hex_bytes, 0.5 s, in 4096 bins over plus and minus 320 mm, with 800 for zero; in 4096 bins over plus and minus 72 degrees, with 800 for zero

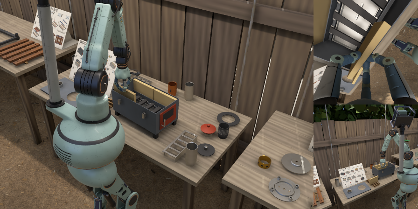R -191 1019 1579, -1 100 0, -66 -1 -75, 9, tips 0 -20 146, 6 6 144, -7 6 143. Base. Camera 1902, 0 58 81, 100 0 0

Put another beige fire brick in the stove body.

801843815800800800F55800800800800800800800800800800800800
